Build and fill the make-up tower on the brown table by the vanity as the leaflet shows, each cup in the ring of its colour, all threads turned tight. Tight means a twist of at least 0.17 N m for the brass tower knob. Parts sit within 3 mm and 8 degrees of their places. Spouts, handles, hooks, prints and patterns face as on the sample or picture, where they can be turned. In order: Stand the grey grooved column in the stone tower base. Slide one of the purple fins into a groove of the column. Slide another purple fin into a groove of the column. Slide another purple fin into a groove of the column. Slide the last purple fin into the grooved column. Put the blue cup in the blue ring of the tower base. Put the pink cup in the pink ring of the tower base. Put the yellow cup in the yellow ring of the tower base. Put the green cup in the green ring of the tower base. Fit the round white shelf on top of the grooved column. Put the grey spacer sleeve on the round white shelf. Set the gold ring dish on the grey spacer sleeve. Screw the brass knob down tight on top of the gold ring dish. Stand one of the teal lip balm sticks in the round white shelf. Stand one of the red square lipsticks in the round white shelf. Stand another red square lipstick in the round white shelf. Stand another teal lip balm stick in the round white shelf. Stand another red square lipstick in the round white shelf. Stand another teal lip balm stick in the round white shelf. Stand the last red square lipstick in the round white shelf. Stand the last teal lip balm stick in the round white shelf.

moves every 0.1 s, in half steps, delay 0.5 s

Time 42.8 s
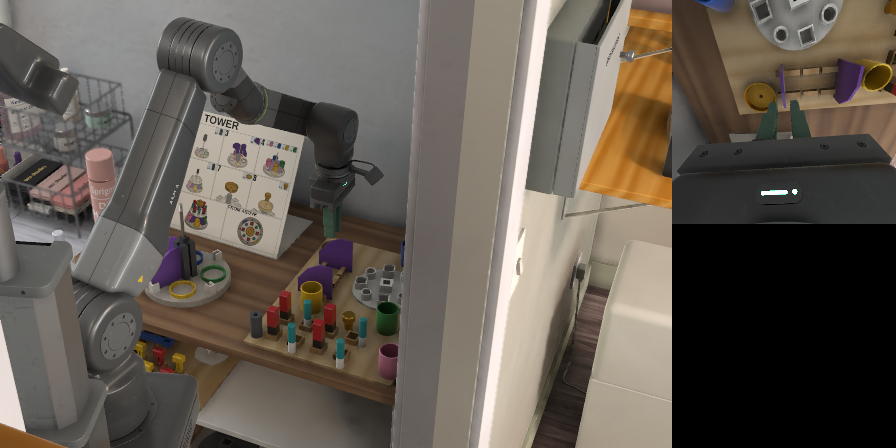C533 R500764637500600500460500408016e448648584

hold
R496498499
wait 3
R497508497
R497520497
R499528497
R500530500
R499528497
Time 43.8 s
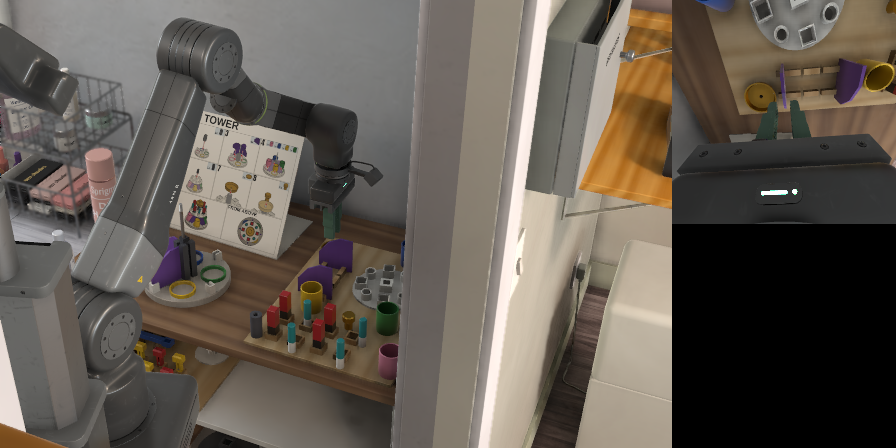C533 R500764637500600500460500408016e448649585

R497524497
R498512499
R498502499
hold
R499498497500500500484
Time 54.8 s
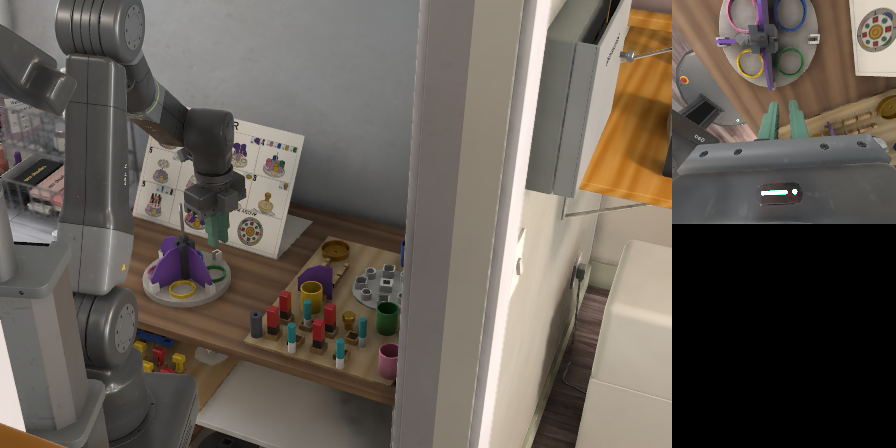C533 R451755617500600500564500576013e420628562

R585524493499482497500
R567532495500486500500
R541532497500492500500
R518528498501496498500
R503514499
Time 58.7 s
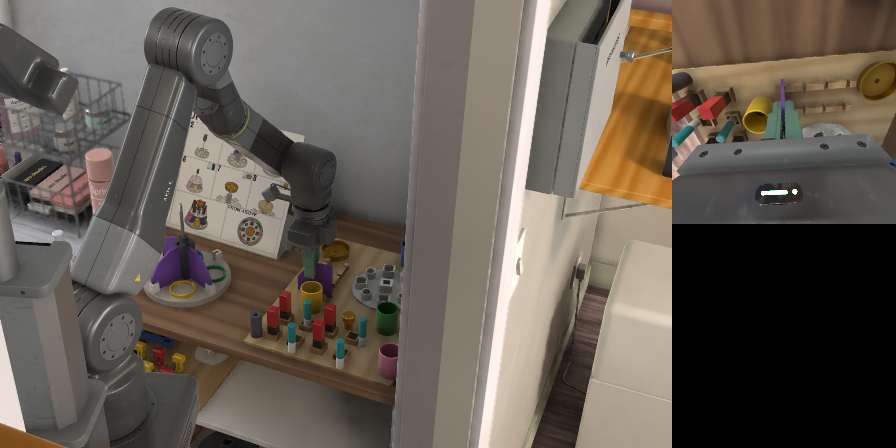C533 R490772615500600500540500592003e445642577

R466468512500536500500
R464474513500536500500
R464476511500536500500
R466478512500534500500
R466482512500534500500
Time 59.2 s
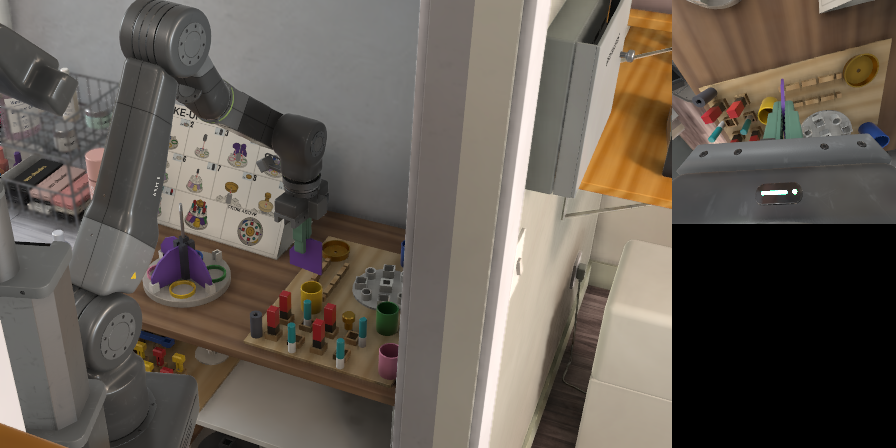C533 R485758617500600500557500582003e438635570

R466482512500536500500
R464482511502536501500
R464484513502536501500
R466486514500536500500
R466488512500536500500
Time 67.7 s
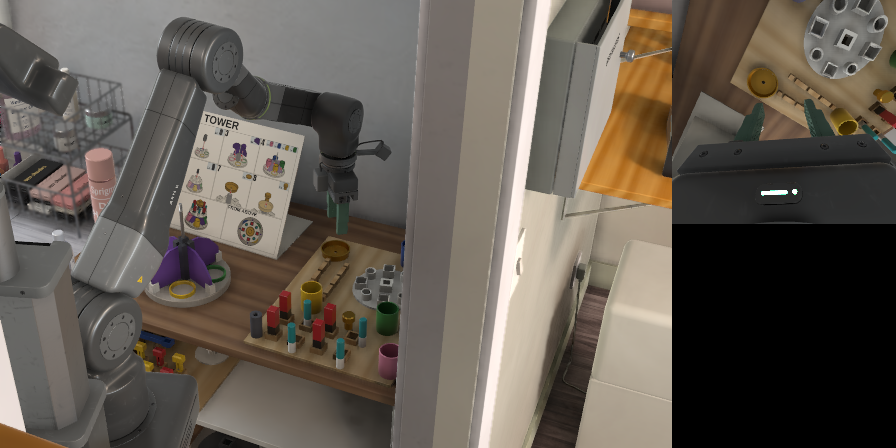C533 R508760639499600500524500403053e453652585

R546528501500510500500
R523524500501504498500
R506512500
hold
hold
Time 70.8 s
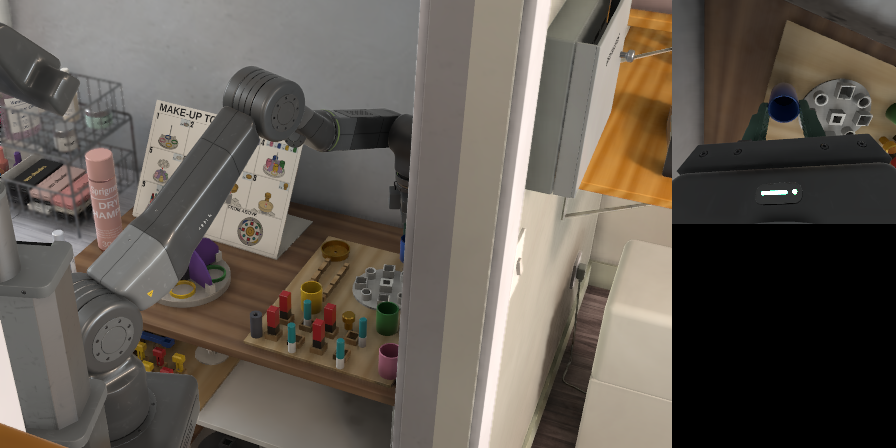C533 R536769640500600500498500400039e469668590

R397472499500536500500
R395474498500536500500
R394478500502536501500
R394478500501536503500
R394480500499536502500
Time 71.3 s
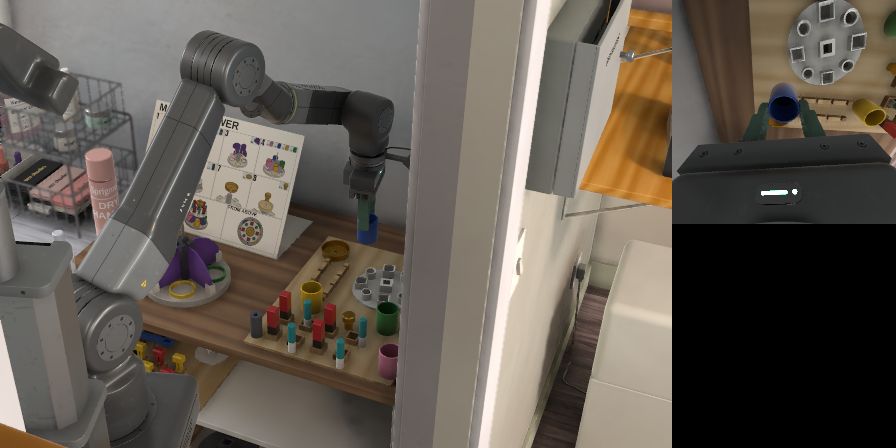C533 R513758640500600500472500404039e456654586

R392480499500536500500
R392482499500536500500
R393484497500536500500
R394488500499536502500
R394490500499536502500
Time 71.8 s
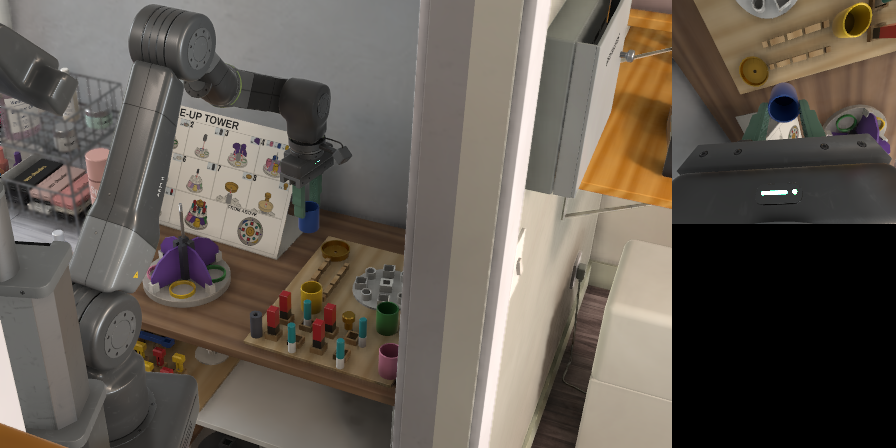C533 R481752640500600500438500422039e436640579

R392496499502536501500
R394502500502536501500
R406516497500534500500
R420528498499528502500
R449532500499518502500
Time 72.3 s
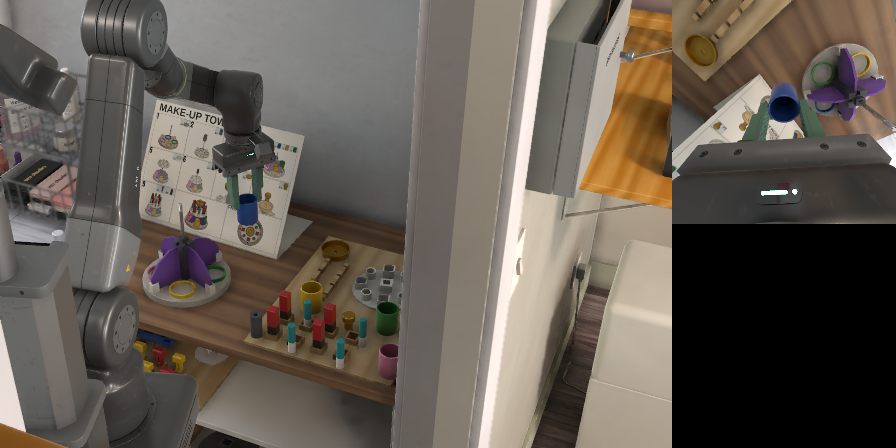C533 R452748640500600500415500448039e420633574

R479530499
R494516498502502501500
hold
hold
hold
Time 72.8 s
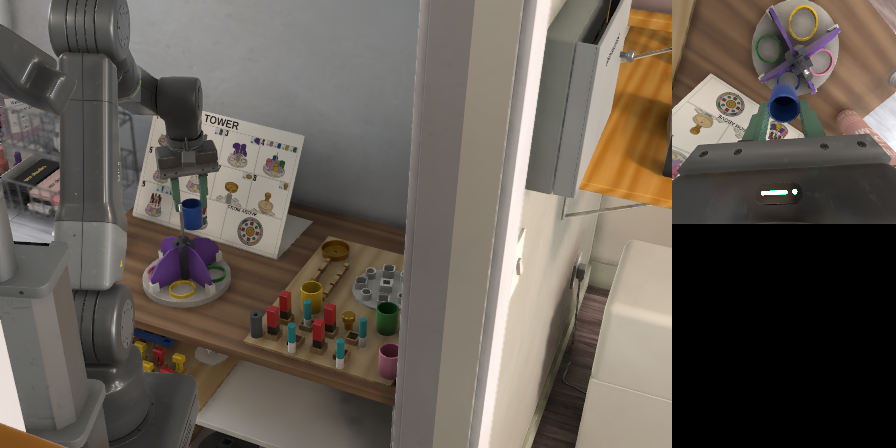C533 R429754641500600500404500473039e411633574

R501500498
hold
R501506498
R501516498
R501532498
R499548497
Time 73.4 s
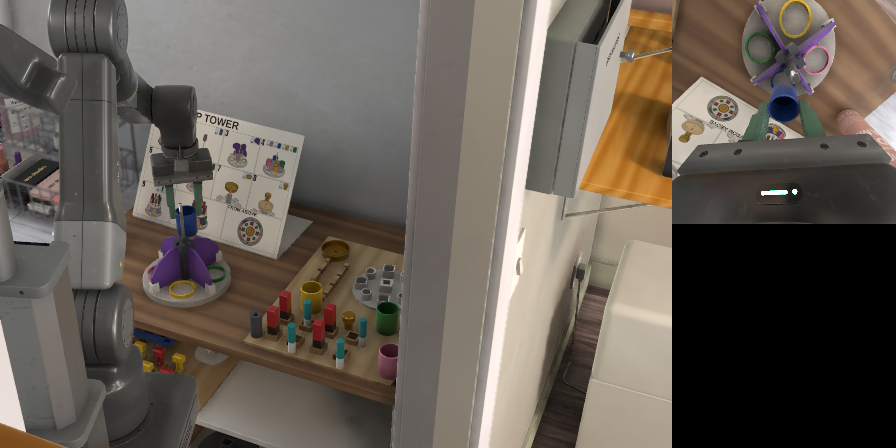C533 R428756641500600501403500474039e410634575

R498550499500500500500
R501542498
R501530498
R501520498
R499512497
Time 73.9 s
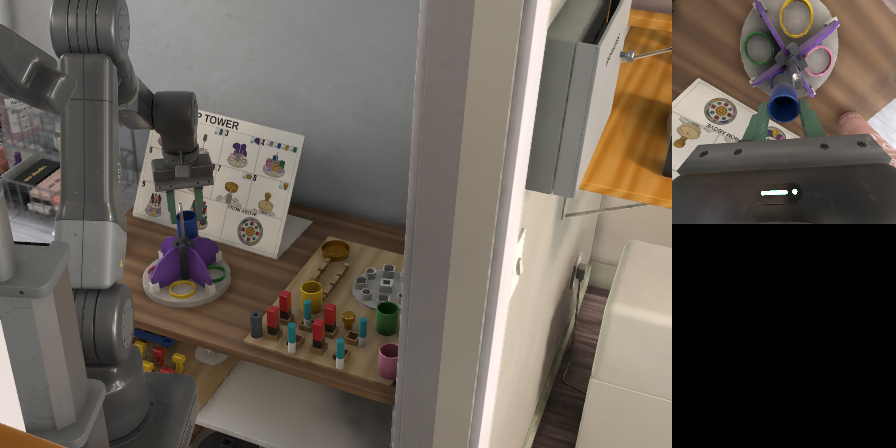C533 R428760640500600500403500474039e410635578

R499510497
R501506498
hold
hold
hold
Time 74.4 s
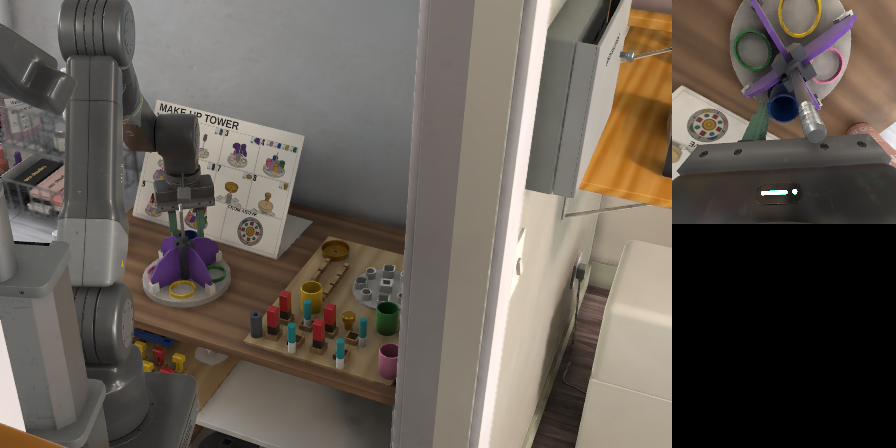C533 R428771641500600500403500474039e411640585

hold
hold
R501500498
hold
hold
R500500500500500500510
R500500500500500500507
R501500498
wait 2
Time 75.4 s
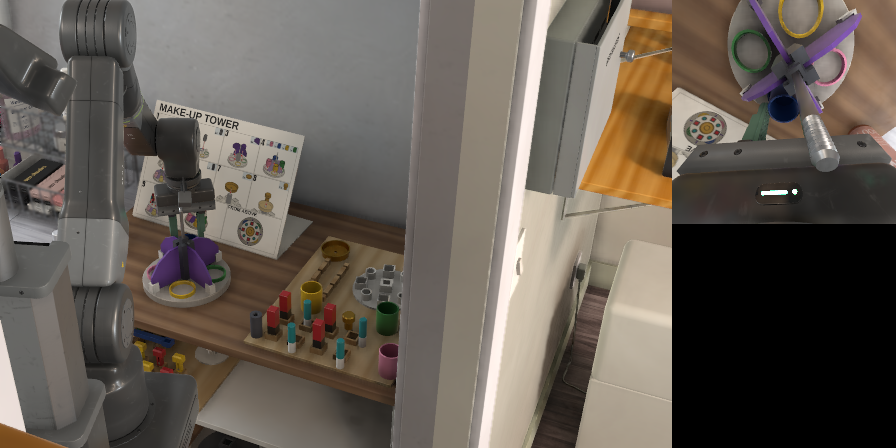C533 R428773640500600500403500474039e411641586

hold
hold
hold
R501486498
R501470498
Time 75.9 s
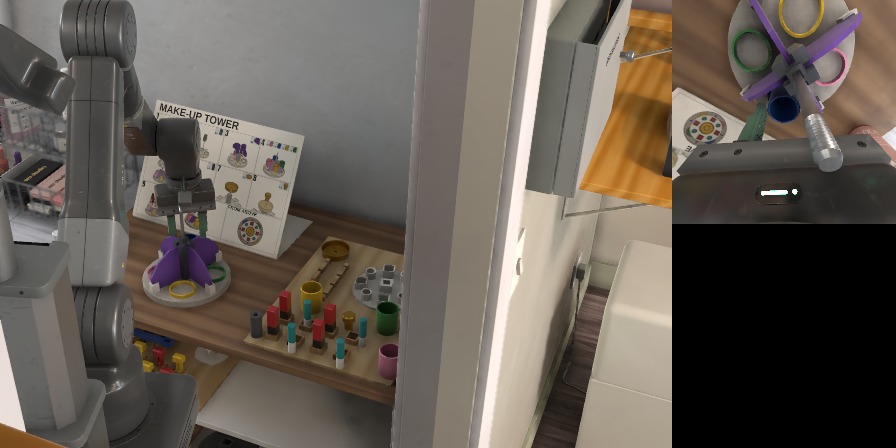C533 R428773641500600500403500474046e411641586

R501452498
R501436496
R506416494
R512402489500498500500
R518398483498496499500
R527404476498496499507
R542418464498494499500
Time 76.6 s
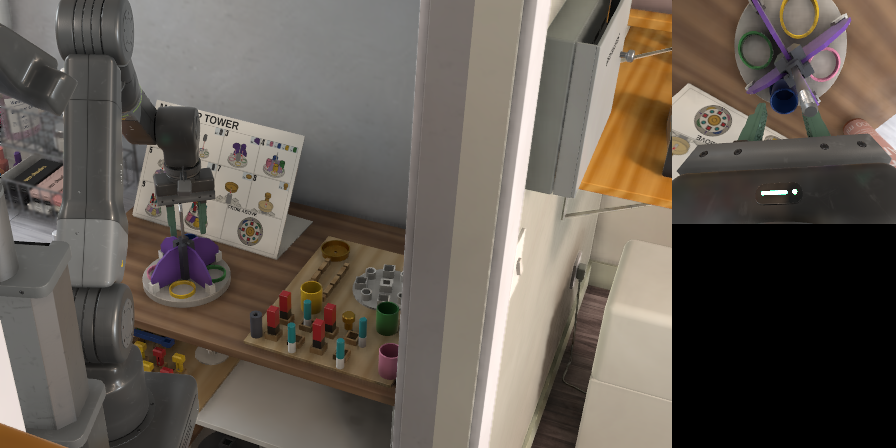C533 R428763640500600500403500474046e411636579

R557436450498490499500
R569464439498488499500
R575492435498488499500
R578512434498488499500
R578524434498488499500
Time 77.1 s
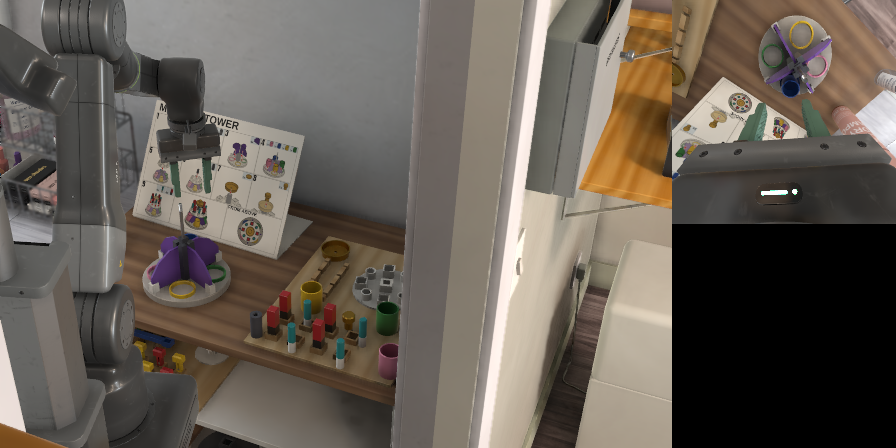C533 R434739636500600500404500471046e412628565

R578528434499488497500
R575528435499488497500
R575528435499488497500
R578528434499488497500
R578528434496488499500
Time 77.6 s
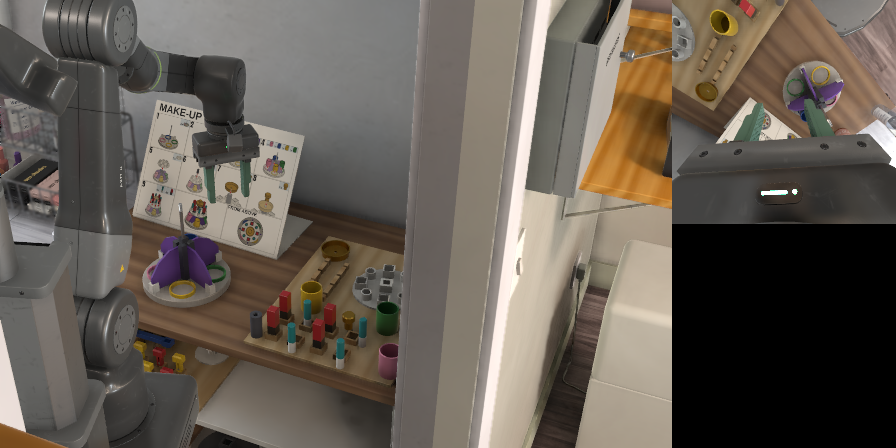C533 R454734619500600498408499461053e417624552

R575530435496488499500
R575530435499488497500
R575530435499488497500
R575530435499488497500
R576532437499488497500
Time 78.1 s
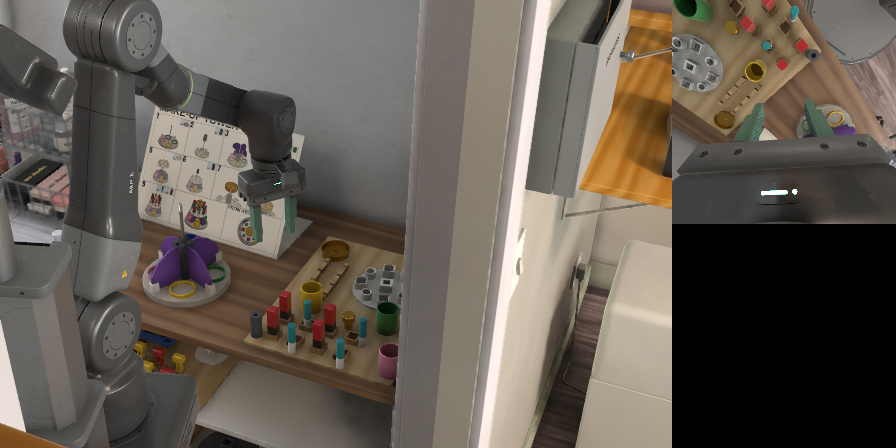C533 R478743599501600497414500449053e427625551

R574534437499488497500
R574534437497488497500
R574536437497488497500
R571540440498488499500
R565544446499490497500
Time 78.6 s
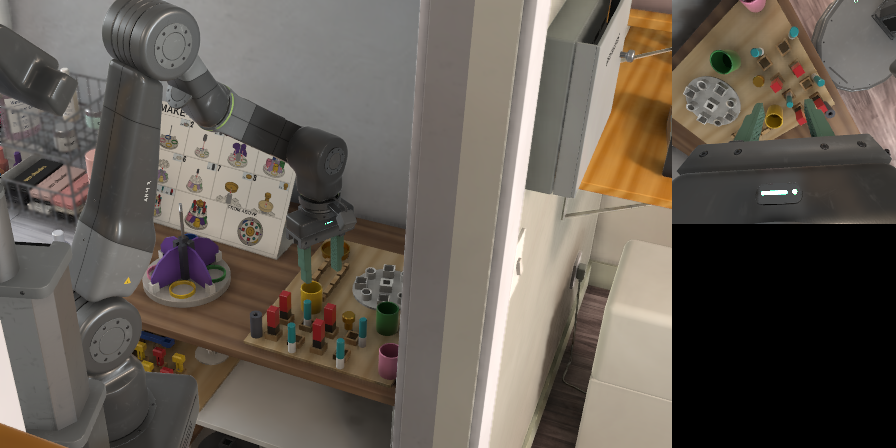C533 R499752581503600497420500439053e440628551

R554544453499492497500
R534538469499494497500
R516530484
R504514495
hold
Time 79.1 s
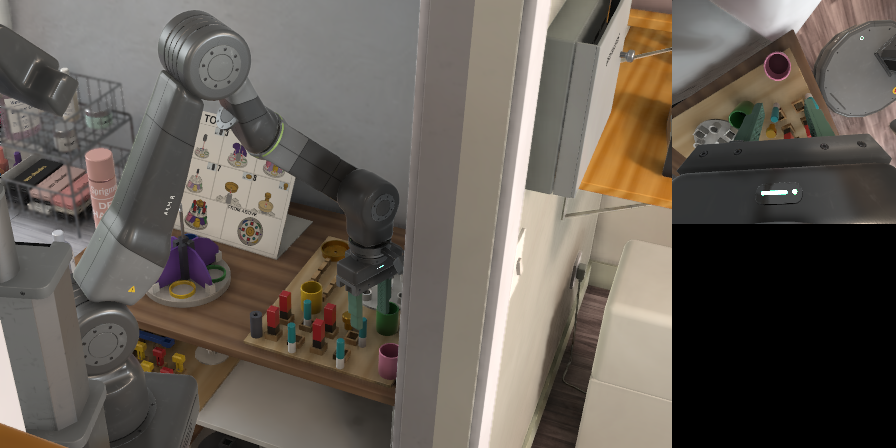C533 R520763564504600495428500431053e458635551

hold
R498500499
hold
R497508501
R497514501
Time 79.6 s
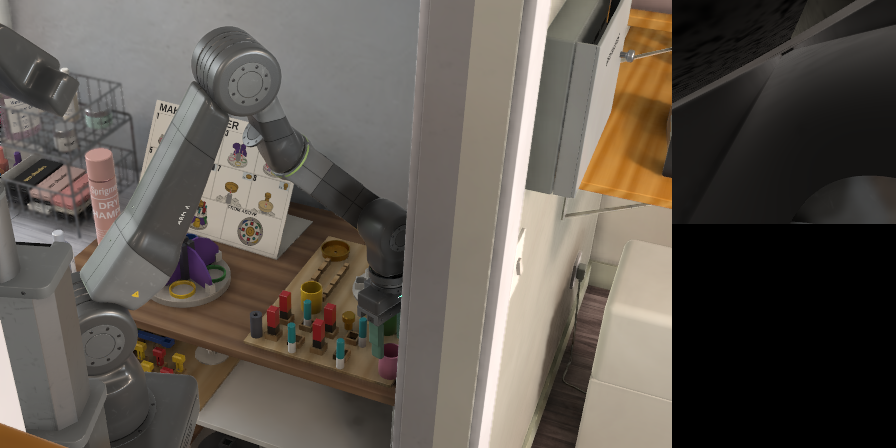C533 R525770559505600495430500429053e465639551

R497518501500498500500
R498518499
R498510499
hold
hold
R498498499500500500484
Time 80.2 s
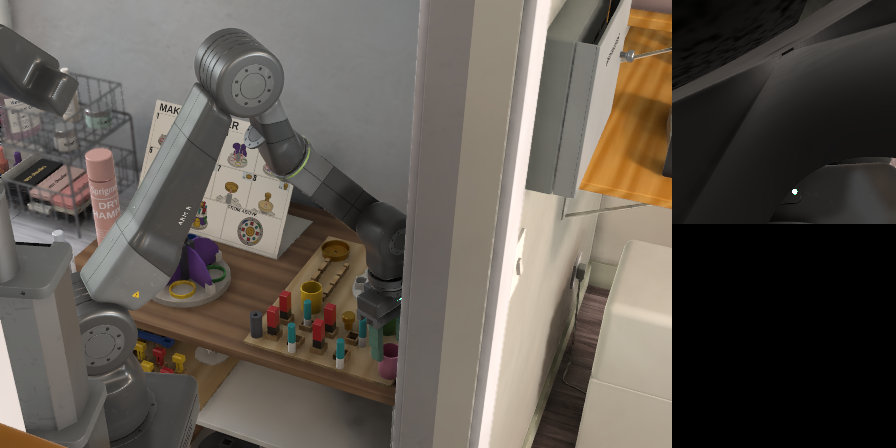C533 R525773560505600495430500429053e466641552

hold
hold
hold
hold
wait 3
R498484499500500500506
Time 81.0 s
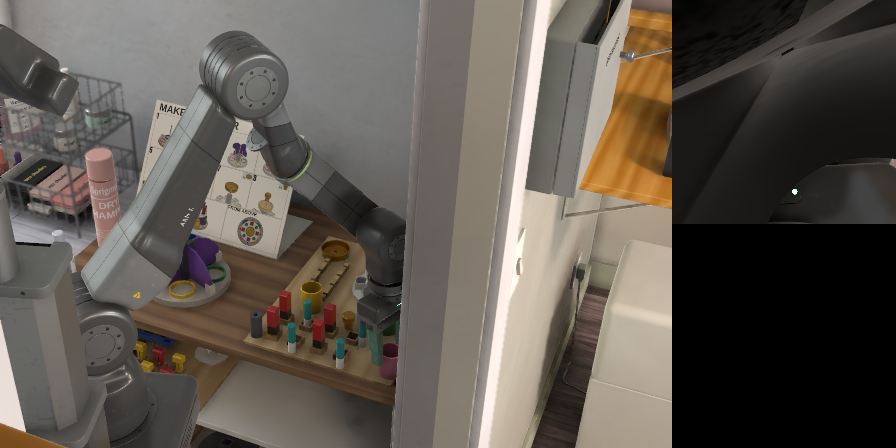C533 R525774560505600495430500428053e467642552

R496466501
R484444509500498500500
R468430519500494500500
R447428531500490500500
R433434541500488500500
R423442546500486500500
R421446547502484501500
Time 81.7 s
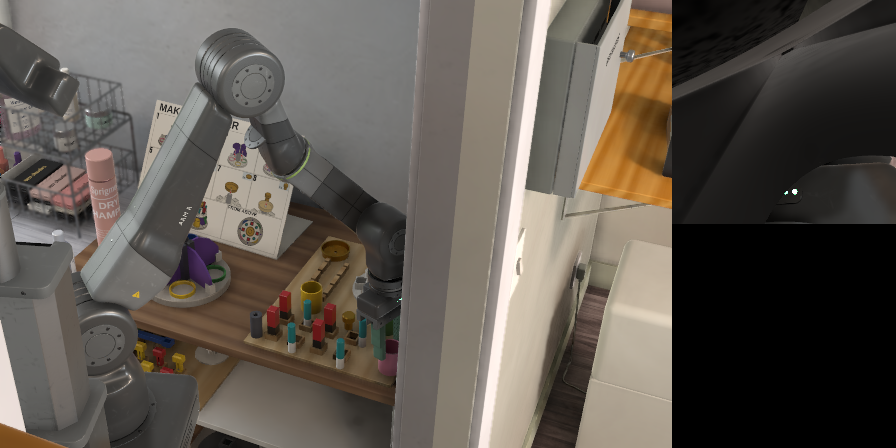C533 R524771560505600495430500428040e465640551

R418450548501484503500
R416454549499484502500
R415456551500482500500
R415458551502482501500
R414460553502484501500
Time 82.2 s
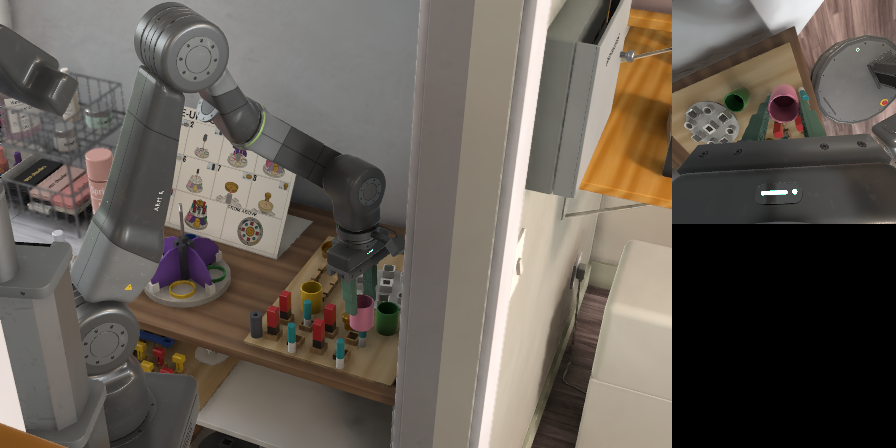C533 R507751570506600495439500421040e441627547

R412462552499484502500
R412462552499482502500
R414462553502482501500
R414466553502484501500
R412468554499484502500
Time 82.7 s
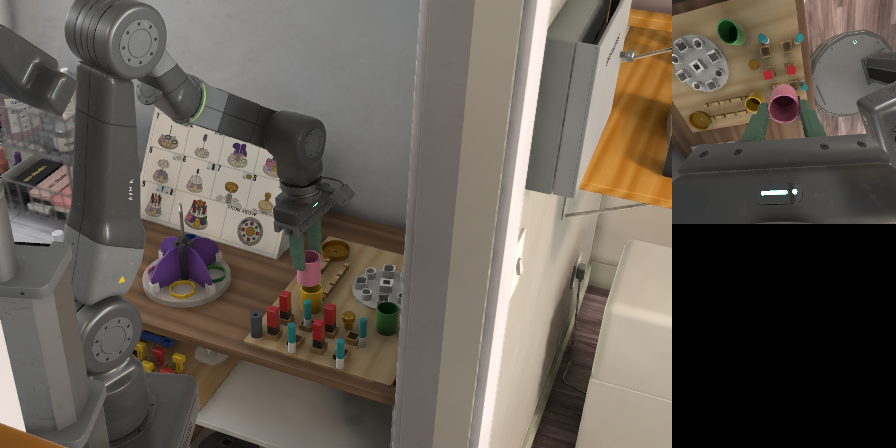C533 R487740583507600497451500413040e426623542

R411470556499482502500
R411474556502482501500
R411480556502482501500
R409486556499482502500
R408498557499482502500
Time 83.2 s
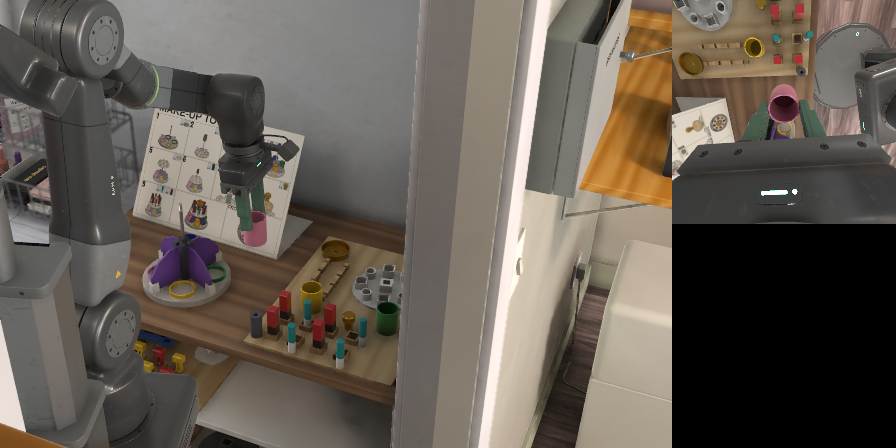C533 R460729599507600498467500406040e413620534

R410510558501482503500
R416530554502484501500
R425552546502486501500
R443578536499488502500
R465594522499492502500
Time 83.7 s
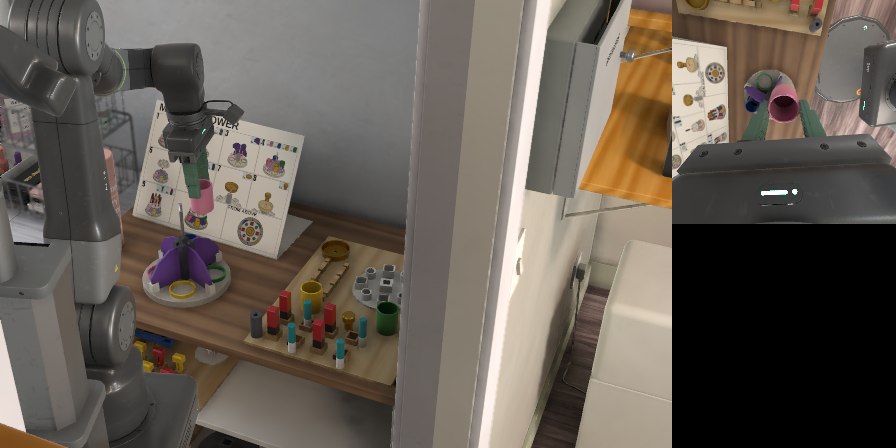C533 R438723612508600498483500402040e410620536

R483596511
R497588503
R500566500
R501542498
R501518498
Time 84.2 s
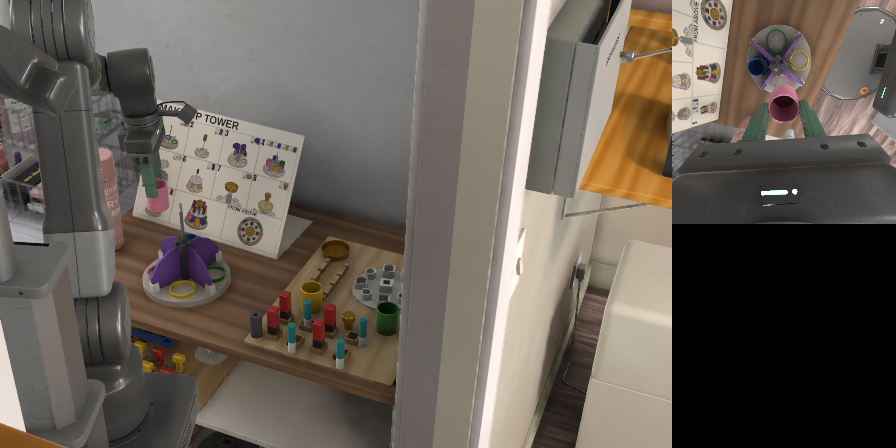C533 R416735625507600499497499400040e406623550

hold
hold
R501510498
R501526498
R501542498
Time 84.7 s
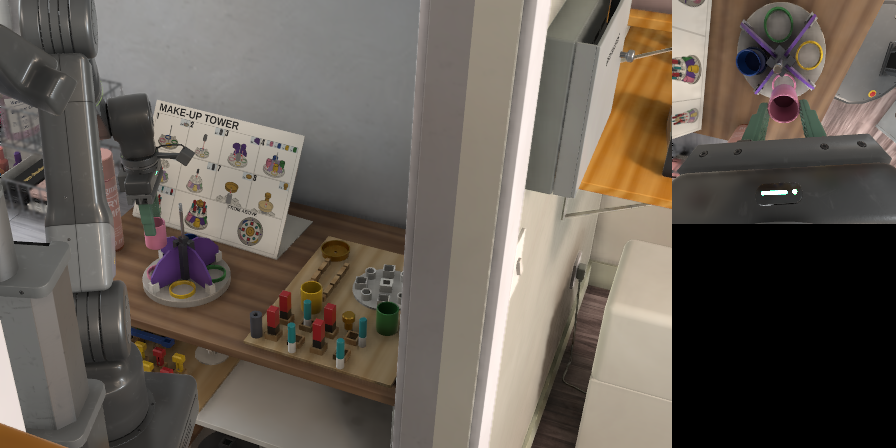C533 R414756627507600499498499400040e403629566

R500552500
R500548500
R501538498
R501524498
R501514498
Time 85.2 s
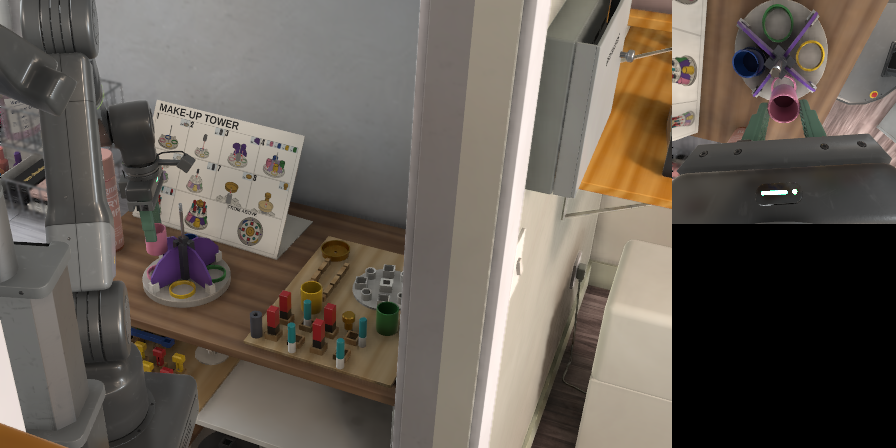C533 R414759627507600500498500400040e403630568

R501510498
R501508498
hold
hold
R501500498501500498510
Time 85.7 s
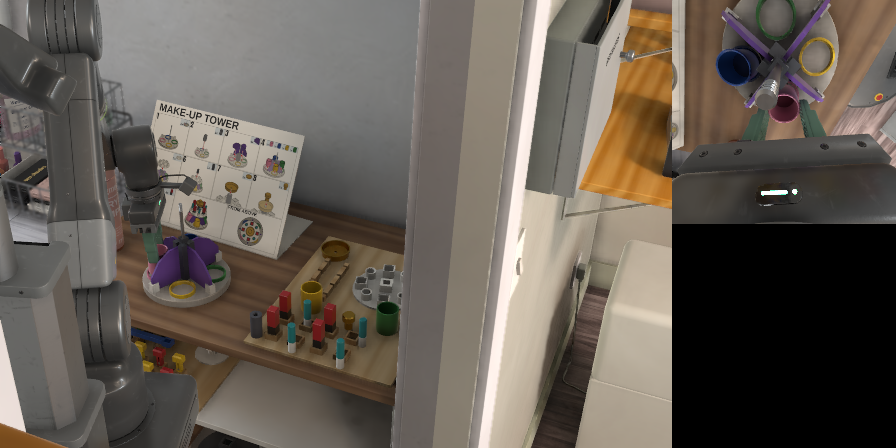C533 R414771627507600499498500400040e401635578

R501500498501500498506
hold
hold
hold
hold
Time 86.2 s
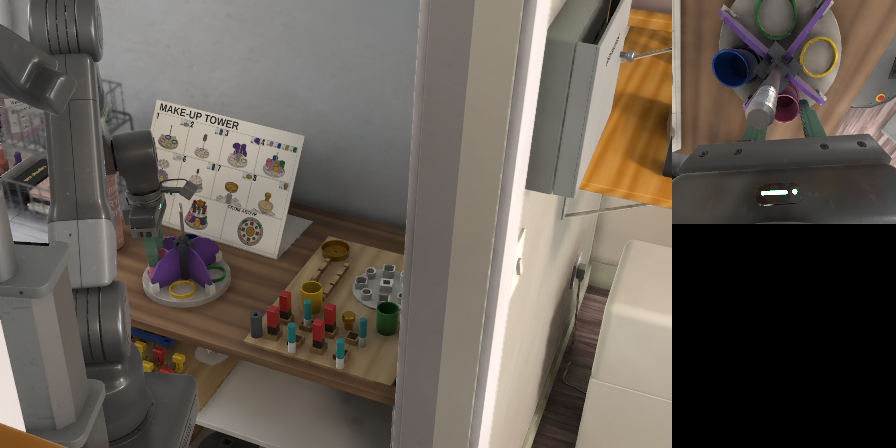C533 R414772627507600500498500400040e401636579

hold
hold
hold
R498486499
R498472499
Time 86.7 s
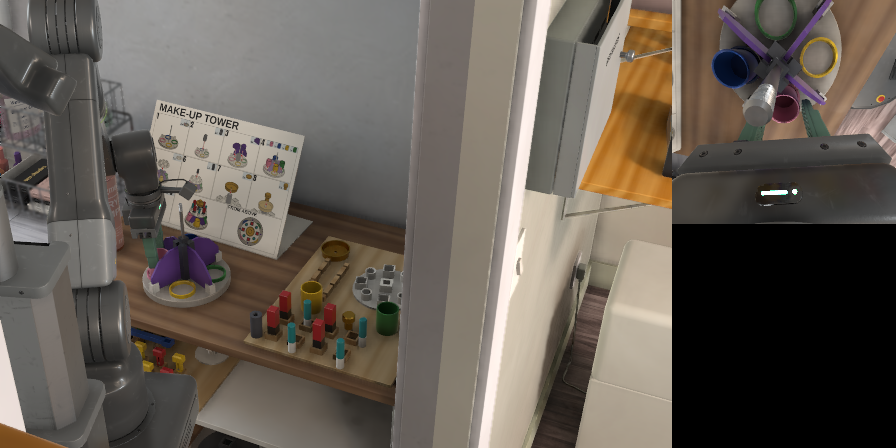C533 R414773627508600500498500400046e401636579

R501454498
R501438498
R503418497
R508406496500498500500
R517402493499494502500
R527404490499492502500
R546418484500486500500
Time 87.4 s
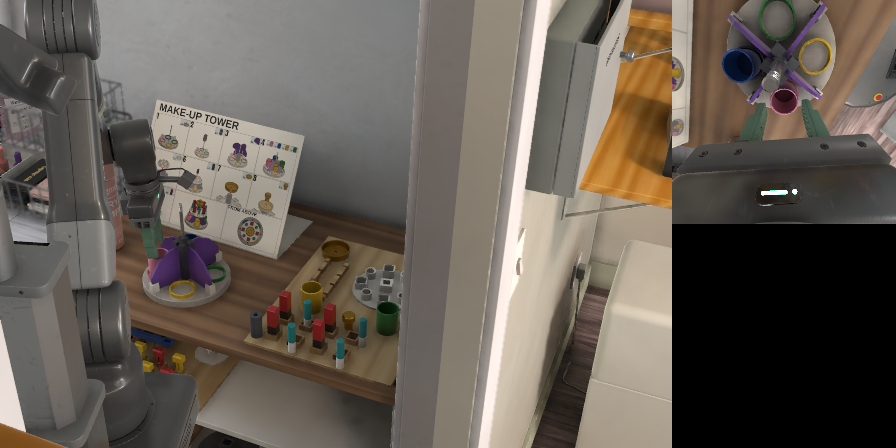C533 R414765627508600500498500400046e401633574

R564438480500480500507
R581468475499476502500
R591494470499472504500
R593516468499472502500
R591530470500472500500
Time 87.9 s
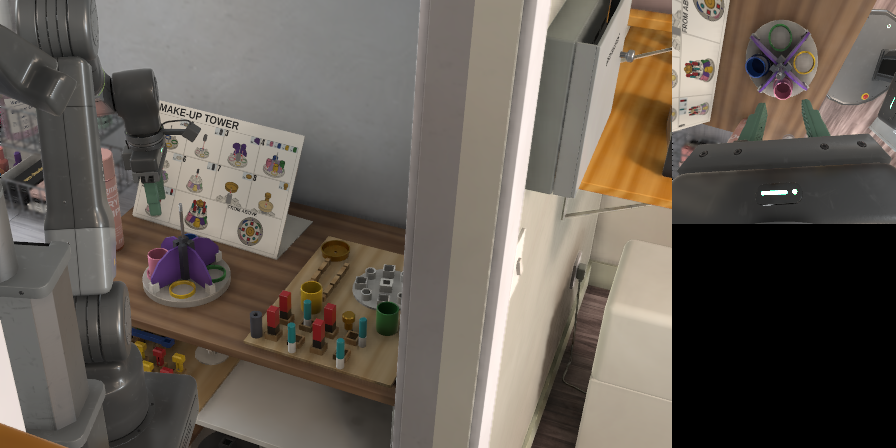C533 R421738625507600501506500400046e407624551

R590536472499472502500
R590538472497472501500
R588538471498472499500
R586540470500472500500
R586544470499474502500
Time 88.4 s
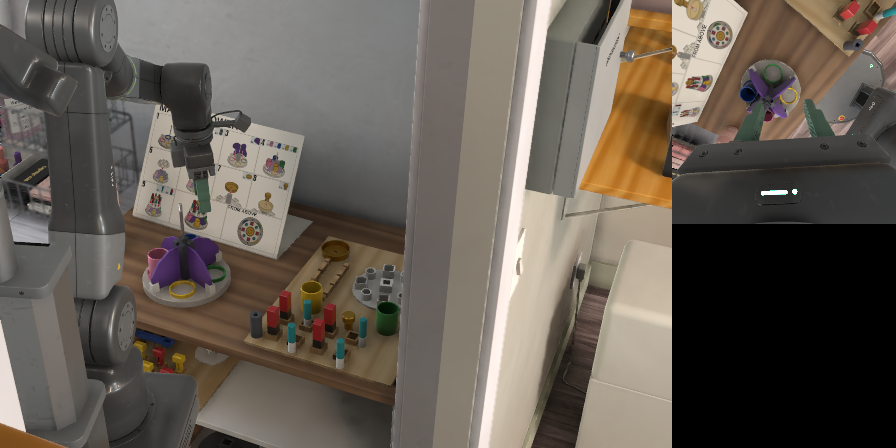C533 R445737617504600502531501405053e414623548

R586548472497474501500
R579554474498474499500
R572560476498476499500
R560564480498482499500
R543564485500486500500
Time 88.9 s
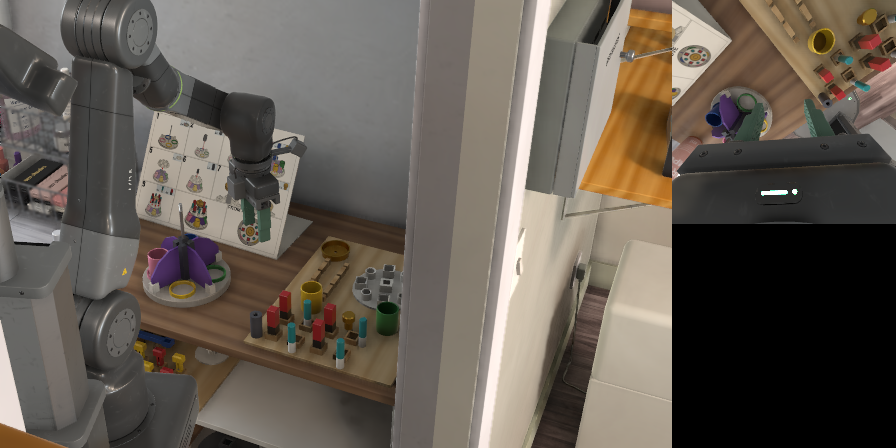C533 R467747610501600502553501415053e423625554

R524552491
R508534494
R501516498
hold
R498498499500498500500
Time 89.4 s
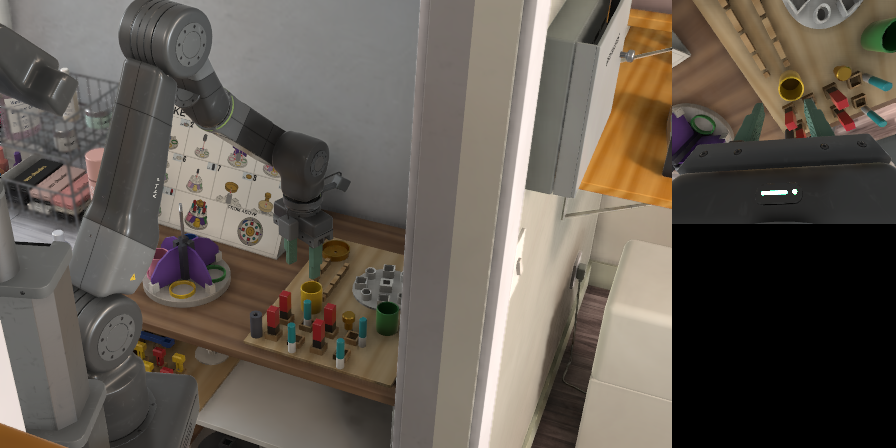C533 R487763604500600500569500428053e439633565

hold
hold
hold
hold
hold
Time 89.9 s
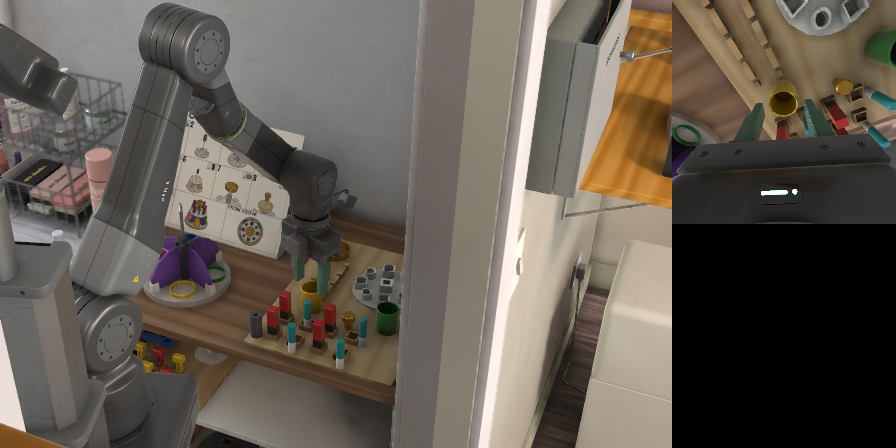C533 R490770603500600500571500430053e445638570

R496498499
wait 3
R499506497
R499516497
R498520499
R498516499
R498508499
R499502497
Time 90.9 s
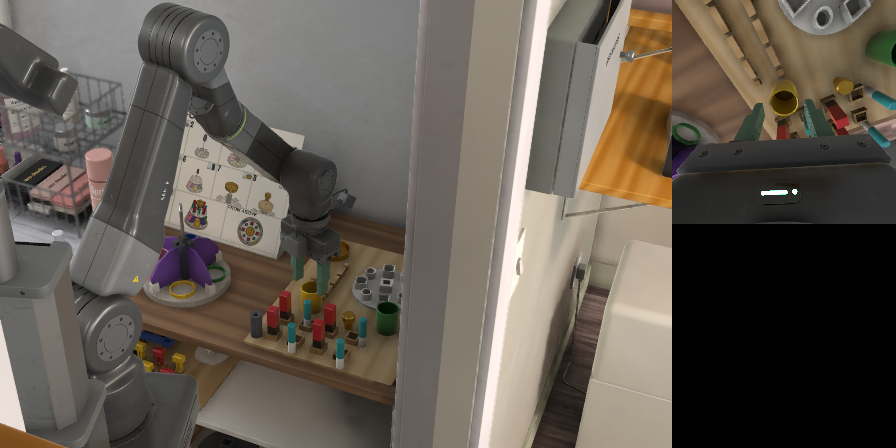C533 R489770603499600500571500430053e445637570

hold
R499498497501500498484
R498498499
hold
hold
